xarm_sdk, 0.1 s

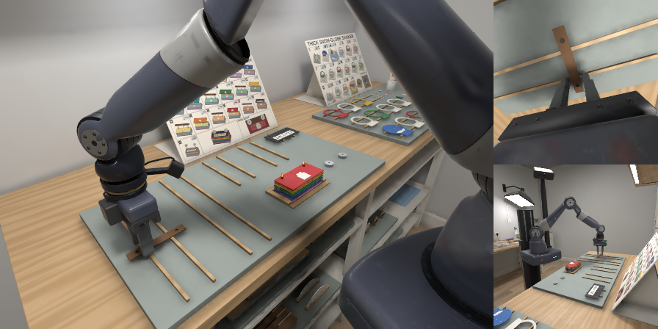R 378 444 40, 1 0 -100, -93 -36 0, 29. Base. Camera -64 402 428, 81 -31 -50, -37 -93 -2
arm.set_servo_cartesian([377.8, 443.7, 39.8, -179.7, -0.2, -69.0])
arm.set_gripper_position(226)
base.move(0.0, 0.0, 0.0)

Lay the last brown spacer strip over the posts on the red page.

arm.set_servo_cartesian([377.9, 443.7, 34.0, -179.7, -0.2, -69.0])
base.move(-0.1, 0.0, 0.0)
